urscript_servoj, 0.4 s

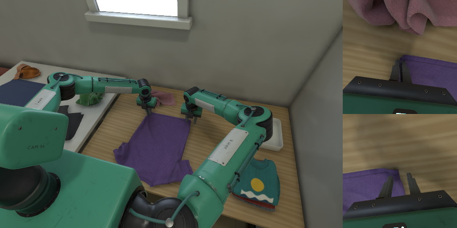R joints 85 29 -111 78 91 -66 50, 666 -177 33, -1 1 -100, -1 -100 -1, 36. L joints 83 18 -110 71 91 -68 54, 673 90 25, -1 0 -100, 0 -100 0, 5. Torso joints 628. Base. Camera 35 -288 871, 60 22 -77, 28 -96 -5
servoj([1.4920, 0.4980, -1.9391, 1.3606, 1.5913, -1.1561, 0.8765]) # right
rq_move(172) # right
servoj([1.4555, 0.3125, -1.9119, 1.2384, 1.5924, -1.1840, 0.9371]) # left
rq_move(244) # left
set_torso([0.628])
set_base([0.000, 0.000, 0.0000])

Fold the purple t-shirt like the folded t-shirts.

servoj([1.5150, 0.5342, -1.9263, 1.4084, 1.5972, -1.1746, 0.8807]) # right
rq_move(240) # left
set_base([0.000, 0.000, -0.0002])
